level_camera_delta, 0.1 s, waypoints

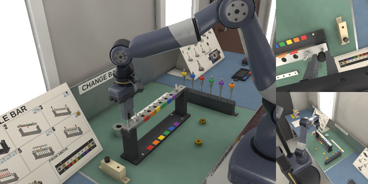R -66 511 797, 0 100 0, -63 0 -78, 19. Base. Camera 712, -3 47 88, 100 6 0

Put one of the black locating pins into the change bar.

R500521500500500500481 B500500500
